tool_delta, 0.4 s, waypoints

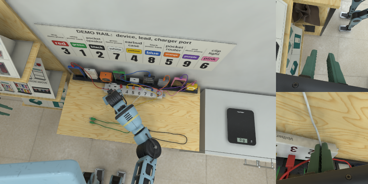R -166 1071 316, -21 91 36, -87 0 -49, 2. L -710 955 190, 40 91 -11, -24 -1 -97, 22. Base. Camera 1123, 0 95 30, 100 0 0

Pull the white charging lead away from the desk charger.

R487500473500500500498 L501500499 B500500500
